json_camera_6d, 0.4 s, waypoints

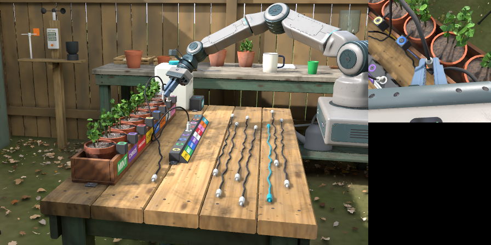R -75 -118 1778, -58 79 -21, -58 -21 79, 12. Base. Camera 487, 1 -97 -25
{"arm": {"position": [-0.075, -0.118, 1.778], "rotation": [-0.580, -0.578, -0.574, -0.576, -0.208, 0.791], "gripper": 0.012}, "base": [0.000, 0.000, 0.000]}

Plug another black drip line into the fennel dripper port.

{"arm": {"position": [-0.078, -0.114, 1.778], "rotation": [-0.580, -0.576, -0.576, -0.577, -0.209, 0.790], "gripper": 0.000}, "base": [0.000, 0.000, 0.001]}
